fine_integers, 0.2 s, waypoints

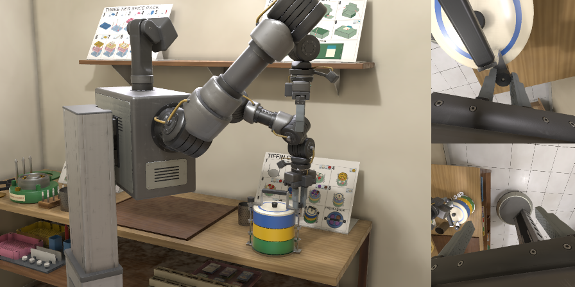R 413 -264 515, 0 0 -100, -64 -77 0, 110. L 612 -26 181, 0 0 -100, 100 6 0, 25. Camera -431 -1314 715, 47 86 -19, 88 -48 0
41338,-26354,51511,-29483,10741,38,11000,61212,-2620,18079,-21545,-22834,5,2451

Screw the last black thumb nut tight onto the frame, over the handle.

41360,-26310,51517,-29611,10609,23,11000,61223,-2593,18119,-21674,-22709,11,3451
